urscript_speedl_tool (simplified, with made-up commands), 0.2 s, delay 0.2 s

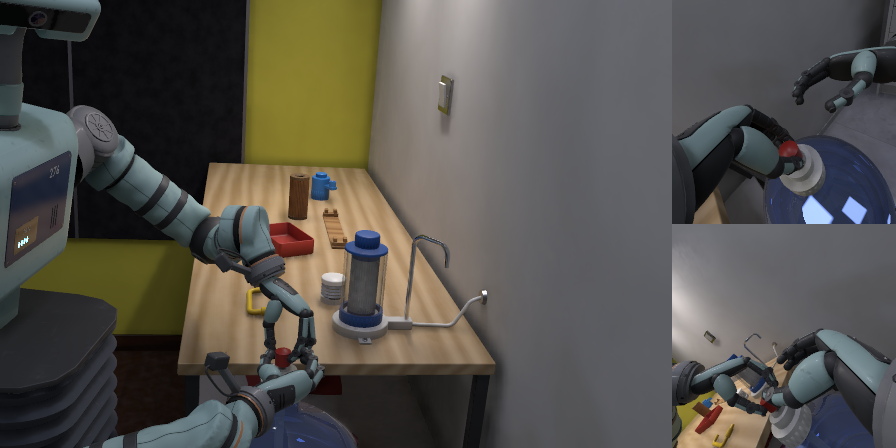R -33 500 926, -12 -2 99, 99 0 12, 36, tips 13 15 104, 18 63 106, 3 64 105. L -41 531 991, -9 94 -33, -97 -1 24, 17, tips 14 -23 105, 18 -52 105, 4 -53 104. Base. Camera 640, 2 31 95, 100 -7 0

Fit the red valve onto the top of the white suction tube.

right: speedl(in_tool([0.000, 0.000, 0.000, 0.00, 0.00, 0.00]), a=5)
right: rq_move(143)
right: set_thumb([0.000, 0.000, 0.000])
right: set_index([0.000, 0.000, 0.000])
right: set_middle([0.000, 0.000, 0.000])
left: speedl(in_tool([0.000, 0.000, 0.000, 0.00, 0.00, 0.00]), a=5)
left: rq_move(249)
left: set_thumb([-0.002, 0.038, 0.011])
left: set_index([0.004, -0.026, 0.010])
left: set_middle([0.003, -0.006, 0.001])
set_base([0.000, 0.000, 0.00])
